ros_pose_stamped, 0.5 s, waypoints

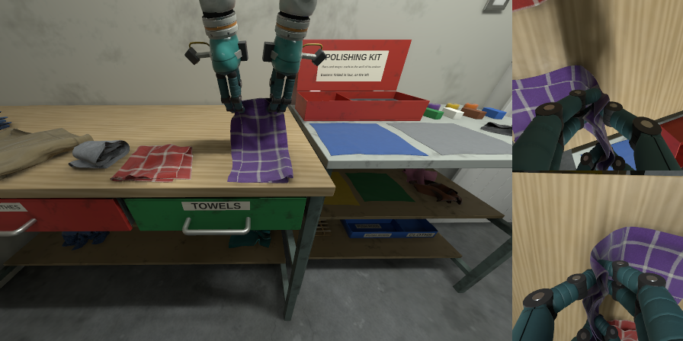R 668 -46 941, 29 12 -95, -94 -14 -31, 0, tips 0 -8 143, 12 5 144, -12 5 145. L 664 47 943, 30 -10 -95, 94 -13 31, 0, tips 0 5 147, 12 -4 147, -12 -5 148. Base. Head 0 33. Camera 197 0 1055, 84 0 -54, 0 -100 0
right_pose: {position: {x: 0.6679, y: -0.0464, z: 0.9408}, orientation: {x: -0.752, y: 0.640, z: -0.074, w: 0.141}}
right_gripper: {position: 0.0000}
right_thumb: {thumb_x: 0.0000, thumb_y: -0.0076, thumb_z: 0.1426}
right_index: {index_x: 0.0115, index_y: 0.0049, index_z: 0.1443}
right_middle: {middle_x: -0.0115, middle_y: 0.0045, middle_z: 0.1448}
left_pose: {position: {x: 0.6641, y: 0.0468, z: 0.9428}, orientation: {x: 0.746, y: 0.646, z: 0.080, w: 0.139}}
left_gripper: {position: 0.0000}
left_thumb: {thumb_x: 0.0000, thumb_y: 0.0045, thumb_z: 0.1466}
left_index: {index_x: 0.0115, index_y: -0.0040, index_z: 0.1473}
left_middle: {middle_x: -0.0115, middle_y: -0.0055, middle_z: 0.1476}
base: {forward: 0.0000, left: 0.0000, turn_left: 0.000}
head: {pan: 0.000, tilt: 0.576}

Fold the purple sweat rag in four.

right_pose: {position: {x: 0.6580, y: -0.0465, z: 0.9115}, orientation: {x: -0.750, y: 0.635, z: -0.093, w: 0.157}}
right_thumb: {thumb_x: 0.0000, thumb_y: 0.0065, thumb_z: 0.1353}
right_index: {index_x: 0.0115, index_y: -0.0060, index_z: 0.1391}
right_middle: {middle_x: -0.0115, middle_y: -0.0071, middle_z: 0.1395}
left_pose: {position: {x: 0.6550, y: 0.0471, z: 0.9130}, orientation: {x: 0.744, y: 0.643, z: 0.099, w: 0.154}}
left_thumb: {thumb_x: 0.0000, thumb_y: -0.0189, thumb_z: 0.1330}
left_index: {index_x: 0.0115, index_y: 0.0142, index_z: 0.1379}
left_middle: {middle_x: -0.0115, middle_y: 0.0139, middle_z: 0.1379}
base: {forward: 0.0001, left: 0.0000, turn_left: 0.000}
